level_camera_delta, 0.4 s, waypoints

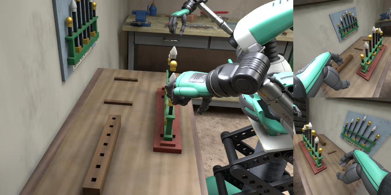R 174 335 1320, -5 91 -42, -87 -24 -42, 24, tips 15 27 124, 24 66 125, 6 66 125, -10 40 66, -21 39 60. L 122 325 574, 0 92 40, 82 23 -53, 60, tips 15 -9 124, 24 -84 126, 6 -84 125, -10 -41 65, -21 -39 59. Base. Camera 615, 2 48 88, 100 -5 0

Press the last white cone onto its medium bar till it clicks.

R500500500500500500501t500501499i500499500m500501501r500500500l500500499 L499511464503502501501t500500500i500500500m500499500r500500500l500500500 B500500500
